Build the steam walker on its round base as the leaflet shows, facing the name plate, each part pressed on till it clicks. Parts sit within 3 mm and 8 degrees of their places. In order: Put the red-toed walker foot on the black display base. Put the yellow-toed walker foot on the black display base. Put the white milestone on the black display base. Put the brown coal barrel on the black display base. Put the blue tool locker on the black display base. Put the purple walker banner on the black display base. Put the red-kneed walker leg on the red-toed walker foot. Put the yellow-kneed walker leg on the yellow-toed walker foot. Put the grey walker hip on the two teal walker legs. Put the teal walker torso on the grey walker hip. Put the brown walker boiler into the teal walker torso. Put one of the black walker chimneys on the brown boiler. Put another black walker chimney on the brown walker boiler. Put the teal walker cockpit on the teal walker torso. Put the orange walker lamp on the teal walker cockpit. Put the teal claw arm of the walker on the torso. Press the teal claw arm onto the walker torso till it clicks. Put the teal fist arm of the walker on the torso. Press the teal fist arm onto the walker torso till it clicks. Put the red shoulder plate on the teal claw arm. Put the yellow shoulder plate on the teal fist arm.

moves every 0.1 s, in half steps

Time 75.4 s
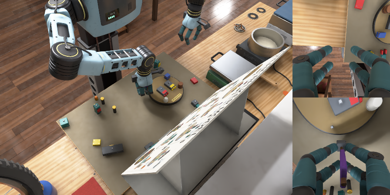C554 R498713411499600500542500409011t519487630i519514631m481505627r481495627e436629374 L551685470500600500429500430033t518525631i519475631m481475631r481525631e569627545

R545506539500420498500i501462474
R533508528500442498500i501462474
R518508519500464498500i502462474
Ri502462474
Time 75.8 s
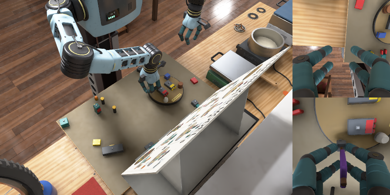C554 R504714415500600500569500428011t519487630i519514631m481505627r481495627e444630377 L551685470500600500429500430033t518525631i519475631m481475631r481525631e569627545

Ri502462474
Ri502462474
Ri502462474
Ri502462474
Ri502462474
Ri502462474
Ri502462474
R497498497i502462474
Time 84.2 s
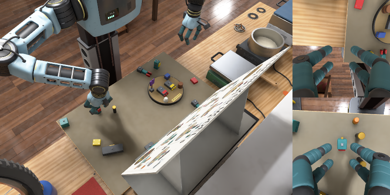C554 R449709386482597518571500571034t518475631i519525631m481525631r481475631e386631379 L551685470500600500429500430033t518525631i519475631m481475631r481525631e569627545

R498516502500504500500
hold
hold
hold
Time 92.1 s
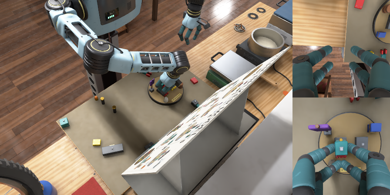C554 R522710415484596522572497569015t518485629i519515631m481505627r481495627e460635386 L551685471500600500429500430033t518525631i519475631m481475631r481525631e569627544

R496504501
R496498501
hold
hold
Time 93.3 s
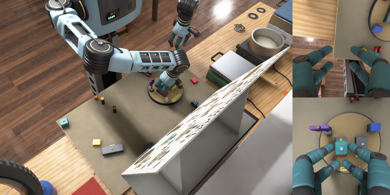C554 R522709415484597521572497569026t518479630i519521632m481511628r481489628e459634386 L537694467493600507436501423034t518525631i519475631m481475631r481525631e572627531

R498492500t501498501m500511503r500489503 L376564476512476519500
R498480500m500507501 L378562478510478519500e503528398
R496464499r500496501 L387556483508480518500e497530407
R491436494500498500500m500503500 L416546489505484513500
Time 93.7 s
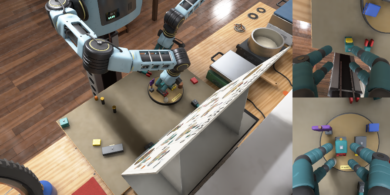C554 R522707414484597521572497569031t519477631i519524632m481522631r481478631e459633385 L517704463482598512447501415034t518525631i519475631m481475631r481525631e573631514

R481418483498492500500 L446538494504490509500
R456434451497480497500 L474524498
R428466418495468495500r500499500
R408500391494460492500
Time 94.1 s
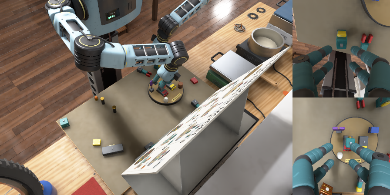C554 R516696408484597518566497575031t519477631i519524632m481523631r481477631e452627381 L511709462478597513450501413034t518525631i519475631m481475631r481525631e572634509

R402516381492456492500 L496500499
R402524381492454492500
R403526384492452492500
R407526387494452492500
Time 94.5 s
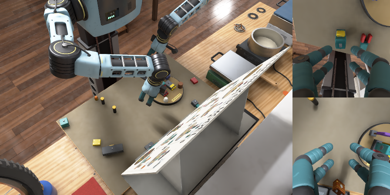C554 R503699391486598511548497588031t519477631i519524632m481523631r481476631e434627374 L510709462478597513450500413034t518525631i519475631m481475631r481525631e572634509

R409526387494454492500
R412528390494454492500e412508490
R414528390494454490500e411506496
R416528393494454490500
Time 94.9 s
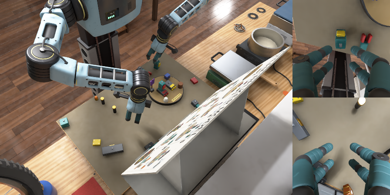C554 R487704370490599504520498598031t519477631i519524632m481523631r481476631e419628372 L510709462477597513450500413034t518525631i519475631m481475631r481525631e572634509

R417526397496454489500
R418526399496454489500
R419528404498454489500
R429536416498458491500
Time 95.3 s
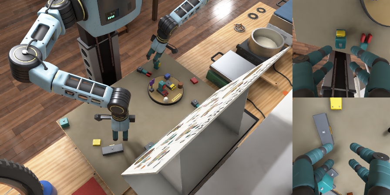C554 R474708352496600501494499600031t519477631i519524632m481523631r481476631e405630373 L510709462478597513450500413034t518525631i519475631m481475631r481525631e573634509

R439546433498466491500
R461550456497478493500
R480548479
R493532494498496500500
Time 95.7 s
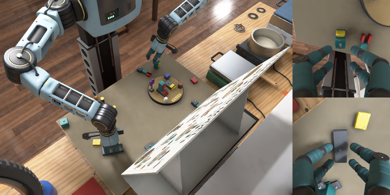C554 R466716343500600501478499598031t519477631i519524632m481523631r481476631e401634374 L510709462478597513450500413034t518525631i519475631m481475631r481525631e572634509

hold
R499504504
hold
hold
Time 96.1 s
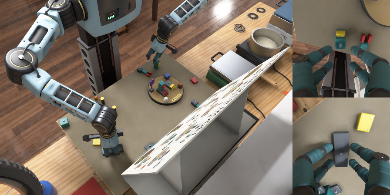C554 R466718343500600500478500598031t519477631i519524632m481523631r481476631e401635374 L510709462478597513450500413034t518525631i519475631m481475631r481525631e572634509

hold
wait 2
R503498505 L503500505
hold
hold
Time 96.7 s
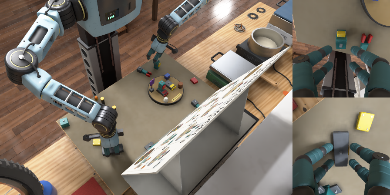C554 R466718343500600500478500598031t519477631i519524632m481523631r481476631e402635374 L511709462478597513450500413034t518525631i519475631m481475631r481525631e573635509

hold
hold
L500508502498502500500
L500518502498504500500
L499526504
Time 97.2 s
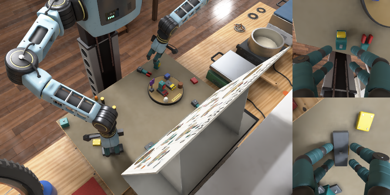C554 R466718343500600500478500598031t519477631i519524632m481523631r481476631e402635374 L511710462478597513450500414034t518525631i519475631m481475631r481525631e573635509

L501528504500504500500
L501524504
L500518502
hold
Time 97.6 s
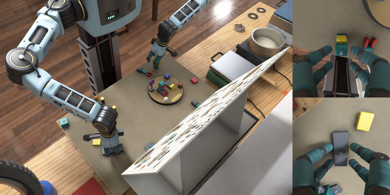C554 R466718343500600500478500598031t519477631i519524632m481523631r481476631e402635374 L511714462478597514448500415034t518525631i519475631m481475631r481525631e572637508

L500504502
hold
hold
L500502502t500488500i500512500m500512500r500488500
hold
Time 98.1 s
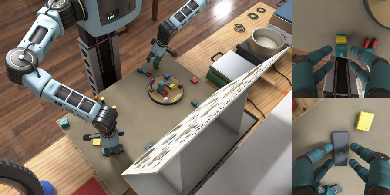C554 R466718343500600500478500598031t519477631i519524632m481523631r481476631e402635374 L511715462478597513448500415029t518523631i519477631m481477631r481523631e572637508

L500502502t500488500i500512500m500512500r500488500
L500502502t500496498i500508497m500507497r500493497
Lt500486493i500523488m500519490r500481490
L499500504t500477487i500536477m500529480r500471480
